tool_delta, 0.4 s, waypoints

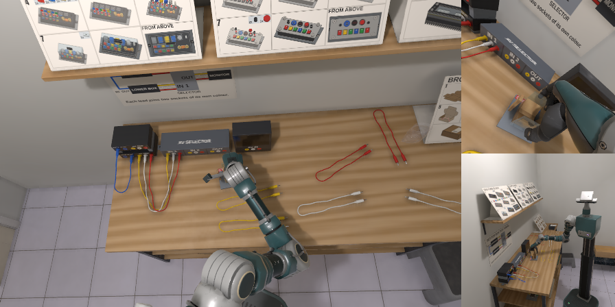R -122 1197 476, -6 100 -1, -18 0 98, 48, tips 15 3 124, 15 90 125, 6 43 74, -10 41 66, -22 39 60. Base. Camera 1276, -9 91 42, 100 10 0

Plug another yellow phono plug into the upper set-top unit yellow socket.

R500499504502500500492t500503498i500492487m500501501r500500499l500500500 B500500500
